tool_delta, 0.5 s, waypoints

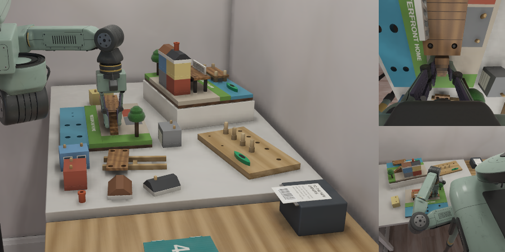R -219 587 1589, 1 100 -1, 98 -1 21, 23. Base. Camera 645, 1 36 93, 100 -2 0

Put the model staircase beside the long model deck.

R500500500500500500512 B500500500
